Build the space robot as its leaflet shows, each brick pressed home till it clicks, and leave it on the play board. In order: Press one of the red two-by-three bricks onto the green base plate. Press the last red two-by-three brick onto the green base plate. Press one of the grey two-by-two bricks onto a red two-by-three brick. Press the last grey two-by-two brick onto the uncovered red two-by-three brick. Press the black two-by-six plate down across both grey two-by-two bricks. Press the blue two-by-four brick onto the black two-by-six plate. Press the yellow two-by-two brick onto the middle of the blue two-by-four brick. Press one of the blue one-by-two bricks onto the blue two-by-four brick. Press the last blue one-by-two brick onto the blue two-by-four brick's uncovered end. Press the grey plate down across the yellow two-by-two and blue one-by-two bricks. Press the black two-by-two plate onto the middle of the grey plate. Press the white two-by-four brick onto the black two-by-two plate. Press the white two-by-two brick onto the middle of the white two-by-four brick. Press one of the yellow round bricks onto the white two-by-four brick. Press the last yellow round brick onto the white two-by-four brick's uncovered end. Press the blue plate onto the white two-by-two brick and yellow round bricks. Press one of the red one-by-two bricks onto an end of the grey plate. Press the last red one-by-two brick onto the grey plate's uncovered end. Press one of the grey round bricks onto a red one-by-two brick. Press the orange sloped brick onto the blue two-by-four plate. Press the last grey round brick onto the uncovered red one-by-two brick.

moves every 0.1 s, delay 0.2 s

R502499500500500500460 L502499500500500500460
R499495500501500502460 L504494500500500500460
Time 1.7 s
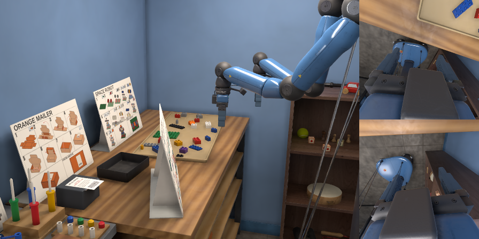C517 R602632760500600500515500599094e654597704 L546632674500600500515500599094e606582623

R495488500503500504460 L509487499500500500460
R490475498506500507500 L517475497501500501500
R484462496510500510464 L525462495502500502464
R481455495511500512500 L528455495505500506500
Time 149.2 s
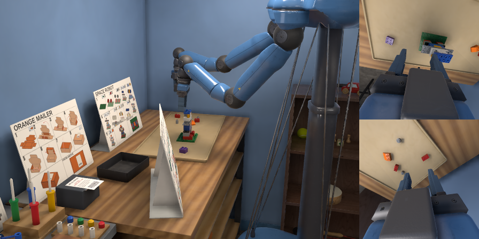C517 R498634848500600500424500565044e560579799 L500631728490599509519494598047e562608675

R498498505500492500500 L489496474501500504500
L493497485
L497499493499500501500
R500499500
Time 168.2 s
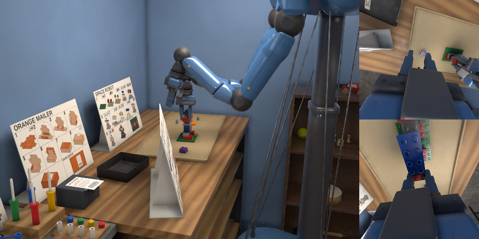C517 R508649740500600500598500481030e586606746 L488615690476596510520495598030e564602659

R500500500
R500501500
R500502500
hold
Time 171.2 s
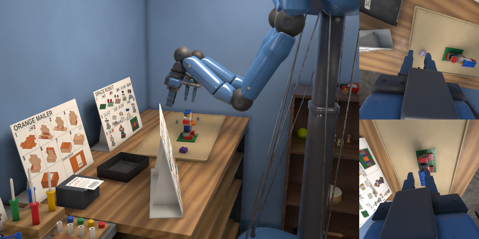C517 R514630772485599503597515483028e592608755 L488615690476596510520495598030e564602659

R514525555499499490500
R514530553498499491500
R513531552499499494500
R512532552
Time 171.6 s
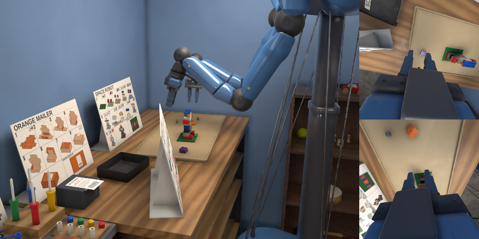C517 R519640796498600500599502484028e590606763 L488615690476596510520495598030e564602658

R511533552
R511533551500500500500
R511532550
R510529546501499500500
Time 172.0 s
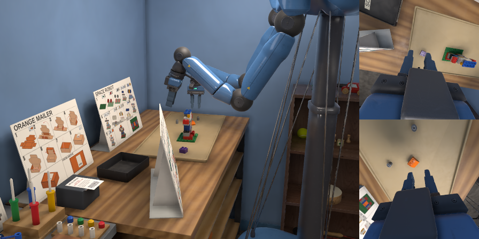C517 R525655819500600499599500484028e589604772 L488615690476596510520495598030e564602659

R508524538
R506517527
R504510516
R502504507
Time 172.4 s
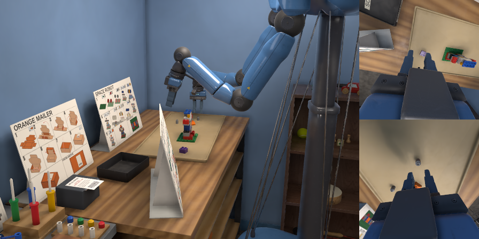C517 R528665836500600500599500485028e586599781 L488615690476596510520495598030e564602659

hold
hold
hold
hold
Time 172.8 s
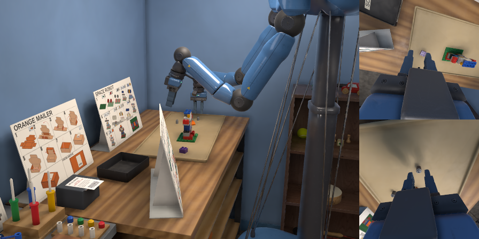C517 R529666837500600500599500485028e586599782 L488615690476596510520495598030e564602659

hold
R499510500
R499520500
R500521500
R500516500
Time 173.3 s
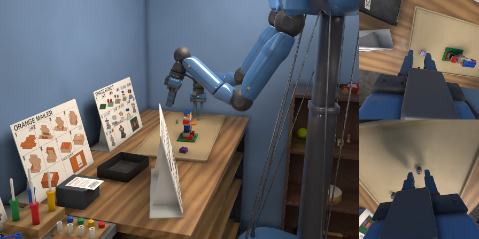C517 R529671837500600500599500485028e585598783 L488615690476596510520495598030e564602659

R500508500
R500502500
hold
R500499500500500500472
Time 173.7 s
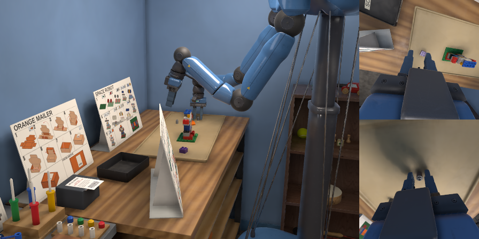C517 R528675837500600500599500485028e585597784 L488615690476596510520495598030e564602659

hold
R500500500
hold
hold
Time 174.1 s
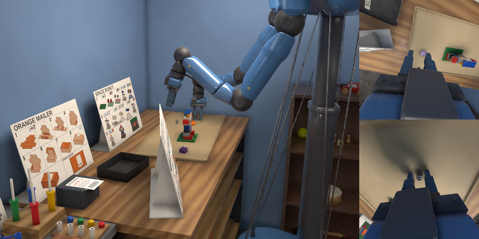C517 R528675837500600500599500485023e584597784 L488615690476596510520495598030e564602659

hold
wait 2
R500490498
R499480492
R496476476
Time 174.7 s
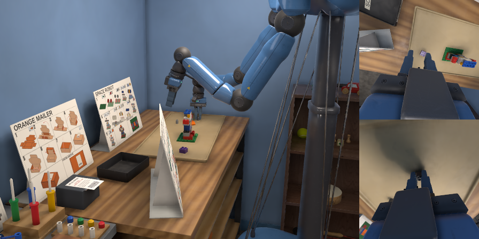C517 R529675837500600500599500485014e584597784 L488615690476596510520495598030e564602659

R493475459
R491474448
R491474444499501500500
R490474443
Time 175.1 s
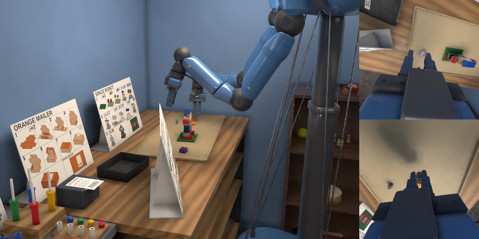C517 R526664825500600501599500485014e588602776 L488615690476596510520495598030e564602659

R490473443
R490473443
R490474443499501500500
R490473442
